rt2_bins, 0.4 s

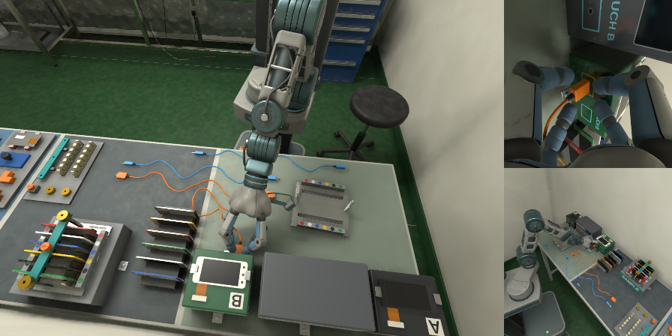R 674 133 58, 79 4 -62, 52 -57 63, 43, tips 0 -38 157, 22 0 152, 0 24 153, -36 0 157. Base. Camera 822 217 689, -51 -18 -84, -34 94 0

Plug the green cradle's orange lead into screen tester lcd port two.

0 123 127 129 128 128 128 149 128 129 128 138 128 129 128 136 129 128 128 128 128 128 128
